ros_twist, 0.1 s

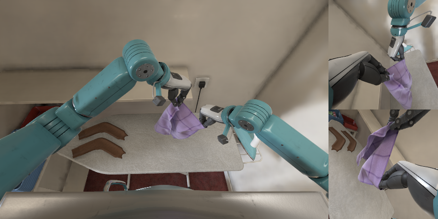R 376 -163 1182, 1 2 -100, 86 52 1, 0, tips 16 46 125, 23 53 126, 5 48 126. L 396 -45 1303, -1 0 -100, -51 86 1, 0, tips 16 -40 124, 21 -48 125, 6 -46 125. Base. Head 0 54. Camera 84 0 1698, 58 0 -81, 0 -100 0

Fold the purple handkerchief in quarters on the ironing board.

right_twist: {linear: {x: -0.037, y: 0.068, z: -0.057}, angular: {x: -0.06, y: 0.03, z: 0.14}}
right_gripper: {position: 0.001}
right_thumb: {thumb_x: 0.000, thumb_y: 0.000, thumb_z: 0.000}
right_index: {index_x: 0.000, index_y: 0.000, index_z: 0.000}
right_middle: {middle_x: 0.000, middle_y: 0.000, middle_z: 0.000}
left_twist: {linear: {x: 0.028, y: 0.002, z: 0.007}, angular: {x: 0.00, y: 0.07, z: 0.15}}
left_gripper: {position: 0.000}
left_thumb: {thumb_x: 0.000, thumb_y: 0.000, thumb_z: 0.000}
left_index: {index_x: 0.000, index_y: 0.000, index_z: 0.000}
left_middle: {middle_x: 0.000, middle_y: 0.000, middle_z: 0.000}
cmd_vel: {linear: {x: 0.000, y: 0.000}, angular: {z: 0.00}}
head: {pan: 0.00, tilt: 0.00}
